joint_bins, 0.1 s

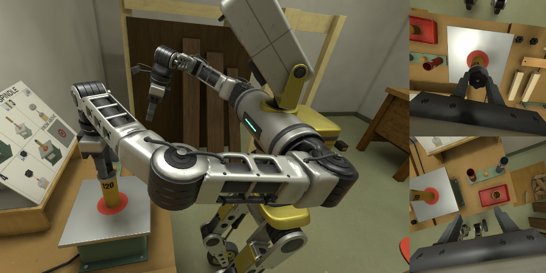R joints 106 63 -82 123 -86 97 64, 396 -242 361, 28 -1 -96, -6 -100 0, 72. L joints 96 3 -84 60 -88 98 -128, 516 -9 305, 0 0 -100, 10 99 0, 36. Torso joints 425. Base. Camera 375 458 695, -23 -82 -52, -97 21 10

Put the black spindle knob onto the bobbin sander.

128 128 128 128 128 128 128 167 128 128 128 128 128 128 125 58 128 128 128 128
